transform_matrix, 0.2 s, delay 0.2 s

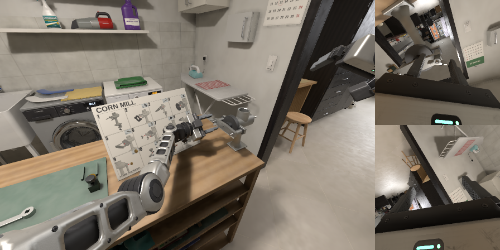R 596 -270 1263, 88 0 -47, 18 93 33, 110. L 714 48 1009, 66 -75 0, 60 53 60, 56. Base. Head 14 32. Camera 127 22 1353, 82 20 -53, 24 -97 0
right matrix: -0.439 0.176 0.881 0.596 0.375 0.927 0.002 -0.270 -0.816 0.332 -0.473 1.263; gripper: 0.110
left matrix: 0.447 0.599 0.665 0.714 0.398 0.533 -0.747 0.048 -0.801 0.598 0.000 1.009; gripper: 0.056
base: 0.000 0.000 0.000
head: 0.244 0.558

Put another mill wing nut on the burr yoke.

right matrix: -0.439 0.176 0.881 0.596 0.375 0.927 0.002 -0.269 -0.816 0.332 -0.473 1.264
left matrix: 0.449 0.598 0.664 0.709 0.397 0.533 -0.747 0.054 -0.801 0.599 0.002 1.010
head: 0.241 0.558
